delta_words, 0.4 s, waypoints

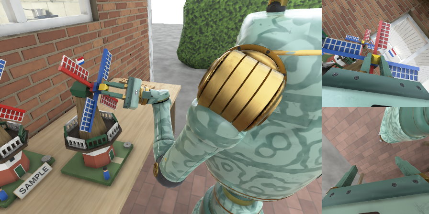R 363 594 770, 0 100 -1, -56 -1 -83, 110. L -198 273 590, -94 -31 -16, 11 -70 70, 23. Base. Camera 1402, 0 51 86, 100 1 0

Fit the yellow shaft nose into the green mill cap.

R right 0 tipaway 0 L left 2 tipright 1 close 23 B500500500
